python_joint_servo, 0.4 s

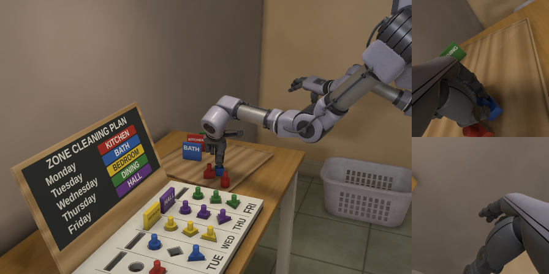R joints -13 18 128 155 49 -160, 482 -303 211, 52 -44 -74, 82 1 57, 96, tips 15 -12 123, 26 105 124, 5 106 125, -16 106 122, -40 102 103. L joints 33 -8 58 24 -71 -59, 608 100 55, 0 -1 -100, -53 85 0, 10, tips 15 -34 125, 22 -60 125, 5 -58 125, -11 -40 66, -27 -38 59. Torso joints 569. Base. Camera -170 1315 745, 53 -76 -38, -82 -57 0
right.servo_j([-0.234, 0.322, 2.239, 2.706, 0.860, -2.798])
right.gripper.move(0.096)
right.move_thumb(0.015, -0.012, 0.123)
right.move_index(0.026, 0.105, 0.124)
right.move_middle(0.005, 0.106, 0.125)
right.move_ring(-0.016, 0.106, 0.122)
right.move_little(-0.040, 0.102, 0.103)
left.servo_j([0.582, -0.147, 1.013, 0.423, -1.231, -1.026])
left.gripper.move(0.010)
left.move_thumb(0.015, -0.034, 0.125)
left.move_index(0.022, -0.060, 0.125)
left.move_middle(0.005, -0.058, 0.125)
left.move_ring(-0.011, -0.040, 0.066)
left.move_little(-0.027, -0.038, 0.059)
torso.move(0.569)
base.move(0.000, 0.000, 0.000)

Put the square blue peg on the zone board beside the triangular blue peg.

left.servo_j([0.577, -0.150, 1.052, 0.415, -1.262, -1.010])
left.gripper.move(0.000)
left.move_thumb(0.017, -0.050, 0.119)
left.move_index(0.021, -0.054, 0.123)
left.move_middle(0.005, -0.051, 0.122)
left.move_ring(-0.011, -0.040, 0.060)
left.move_little(-0.027, -0.038, 0.055)
